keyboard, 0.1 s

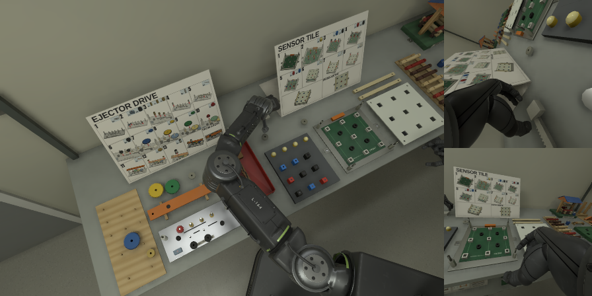R 680 778 323, -50 86 6, 12 0 99, 31, tips 13 10 105, 12 70 105, 5 37 62, -8 34 55, -18 33 50. L 183 895 571, -18 92 34, -89 -1 -46, 39, tips 13 -13 104, 20 -65 105, 6 -65 105, -8 -34 55, -18 -33 50. Base. Camera 940, 0 91 41, 100 0 0

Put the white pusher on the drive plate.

L> x1
